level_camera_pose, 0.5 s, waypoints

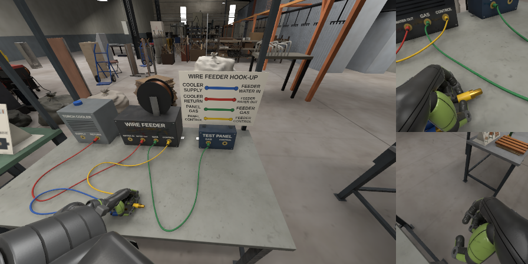R 454 348 111, -28 87 42, 94 16 29, 12, tips 17 27 106, 17 67 108, 6 43 74, -10 40 66, -21 39 60. L -262 595 257, 47 88 -2, -11 4 -99, 2, tips 18 -33 106, 18 -57 108, 7 -43 70, -10 -40 63, -21 -40 56. Base. Camera 599, 0 61 80, 100 0 0
R614587278472587542594516529012t500500500i500500500m500500500r500500500l500500500 L434649314547588498489504401002t500500500i500500500m500500500r500500500l500500500 B500500500

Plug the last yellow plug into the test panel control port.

R613587278r500500499 L454638325554584504513496401000t501489495i503512494m500500494r500499495l500499497
